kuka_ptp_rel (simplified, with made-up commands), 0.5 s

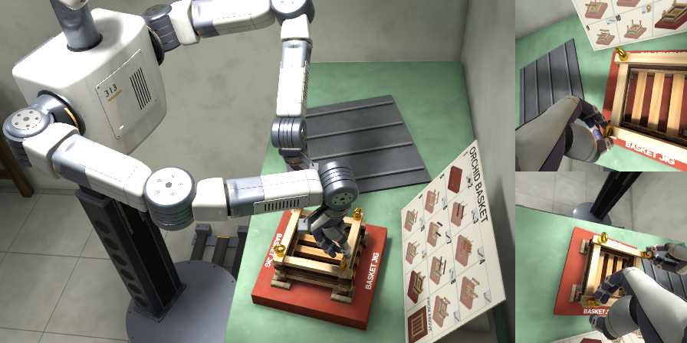R joints 80 1 -86 40 -90 86 53, 663 -24 210, 48 -6 -88, -84 26 -48, 23, tips 15 28 124, 23 66 125, 7 66 125, -10 41 66, -22 39 59. L joints 99 26 -125 101 -93 67 -49, 487 109 175, -30 -36 -88, -46 -76 46, 7, tips 19 -34 125, 23 -62 125, 6 -50 121, -10 -43 56, -22 -42 51. Torso joints 844. Base. Camera 968 -679 1198, -43 57 -70, 86 49 -12

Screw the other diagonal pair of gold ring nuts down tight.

R: GRIP(22.7)
L: PTP_REL {A1 -0.05, A2 0.12, A3 0.03, A4 -0.41, A5 -2.42, A6 -1.84, A7 -16.69}
L: GRIP(0.0)
L: SET_thumb({thumb_x -1.2, thumb_y 0.5, thumb_z 0.0})
